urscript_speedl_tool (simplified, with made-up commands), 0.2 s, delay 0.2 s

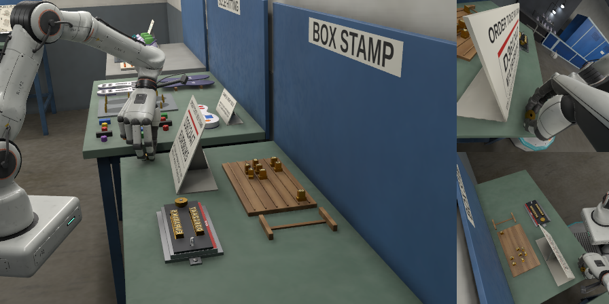R -263 540 1455, 0 100 -3, -19 -3 -98, 20, tips 22 43 176, 34 83 178, 9 87 178, -14 57 90, -30 56 81. Base. Camera 563, -1 35 94, 100 4 0

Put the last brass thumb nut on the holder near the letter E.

speedl(in_tool([0.029, 0.056, -0.107, 0.00, 0.00, -0.13]), a=5)
rq_move(246)
set_thumb([0.000, 0.000, 0.000])
set_index([0.000, 0.000, 0.000])
set_middle([0.000, 0.000, 0.000])
set_ring([0.000, 0.002, -0.006])
set_little([-0.001, 0.003, -0.008])
set_base([0.000, 0.000, 0.00])
